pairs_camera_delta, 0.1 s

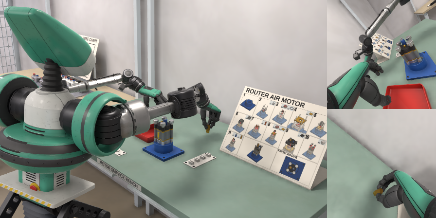R 208 79 1728, 0 94 33, 75 -22 63, 9, tips 15 36 124, 24 60 125, 7 60 125, -10 40 60, -21 40 54. L -25 16 1711, 31 93 20, -86 19 47, 68, tips 15 -5 125, 24 -88 125, 6 -88 125, -10 -40 66, -22 -39 60. Base. Camera 722, 1 -94 -34

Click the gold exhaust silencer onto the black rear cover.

R: position x=+1 y=-7 z=-2 rotation rx=+0.0 ry=+0.0 rz=+0.1 grip=-9 thumb thumb_x=+1 thumb_y=+14 thumb_z=-5 index index_x=-1 index_y=-7 index_z=-2 middle middle_x=+0 middle_y=-7 middle_z=-3 ring ring_x=+0 ring_y=+1 ring_z=-2 little little_x=+0 little_y=+0 little_z=-2 | L: position x=+0 y=+0 z=+0 grip=+1 thumb thumb_x=+0 thumb_y=+1 thumb_z=+0 index index_x=+0 index_y=+0 index_z=+0 middle middle_x=+0 middle_y=+0 middle_z=+0 ring ring_x=+0 ring_y=+0 ring_z=+0 little little_x=+0 little_y=+0 little_z=+0 | base forward=+0 left=+0 turn_left=+0.0
